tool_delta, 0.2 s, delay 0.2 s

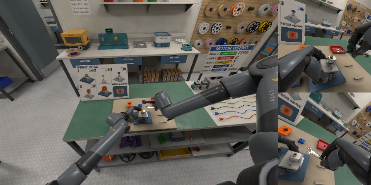R 116 549 470, 0 100 4, 21 -4 98, 5, tips 16 36 123, 24 58 125, 6 59 124, -14 43 56. L 12 610 454, 75 65 8, 10 1 -100, 47, tips 17 -16 123, 27 -80 125, 6 -80 124, -13 -42 57. Camera 667, 0 66 75, 100 0 0

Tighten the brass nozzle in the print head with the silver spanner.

R516507501498502457495t503519493i499489496m500491496r500500500 L500500500500500500485t504463488i498521496m500521494r500501500
